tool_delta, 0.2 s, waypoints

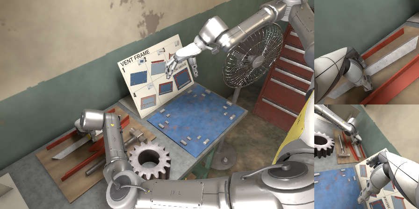R 113 581 816, 0 100 0, -100 0 1, 104, tips 9 -10 133, 25 112 135, 6 113 135, -11 113 131. L -304 819 670, 0 100 0, 71 0 -71, 15, tips 16 -28 122, 18 -72 123, 7 -47 77, -11 -44 68. Base. Camera 834, 0 68 73, 100 0 0

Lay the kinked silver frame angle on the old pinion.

R499500501t500500500i500500500m500500500r500500500 L500500497500504500485t500496500i500503499m500500500r500500500 B500500500
